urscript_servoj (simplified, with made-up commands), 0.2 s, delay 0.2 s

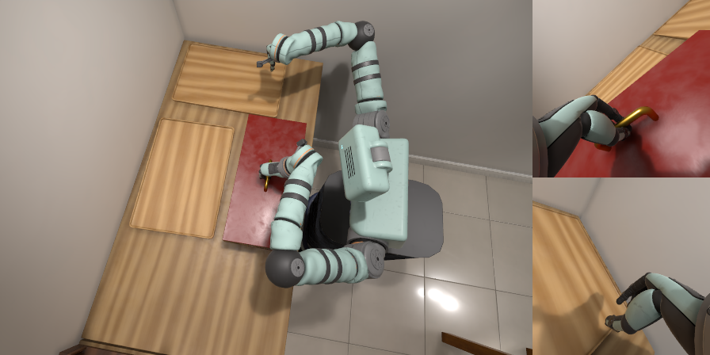R joints 153 97 -113 108 125 -130 146, 538 -431 126, 0 0 -100, 36 -93 0, 14, tips 13 21 105, 12 58 106, 5 37 62. L joints 145 49 -84 120 125 -110 149, 469 2 106, 0 -5 -100, -98 -18 1, 0, tips 12 -39 103, 18 -42 105, 3 -38 102. Torso joints 74. Base. Camera 452 301 978, 3 -31 -95, -98 -18 3
right: servoj([2.6651, 1.7013, -1.9724, 1.8764, 2.1844, -2.2682, 2.5494])
right: rq_move(212)
right: set_thumb([0.013, 0.021, 0.105])
right: set_index([0.012, 0.058, 0.106])
right: set_middle([0.005, 0.037, 0.062])
left: servoj([2.5287, 0.8508, -1.4589, 2.0951, 2.1776, -1.9271, 2.6002])
left: rq_move(255)
left: set_thumb([0.012, -0.039, 0.103])
left: set_index([0.018, -0.042, 0.105])
left: set_middle([0.003, -0.038, 0.102])
set_torso([0.074])
set_base([0.000, 0.000, 0.0000])

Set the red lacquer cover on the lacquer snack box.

right: servoj([2.6652, 1.7017, -1.9726, 1.8774, 2.1844, -2.2684, 2.5500])
right: rq_move(213)
right: set_index([0.012, 0.057, 0.106])
left: servoj([2.5282, 0.8441, -1.4607, 2.1020, 2.1635, -1.9265, 2.6043])
left: set_thumb([0.022, -0.062, 0.091])
left: set_index([0.015, -0.017, 0.089])
left: set_middle([0.004, -0.033, 0.099])
set_base([0.000, 0.000, 0.0002])
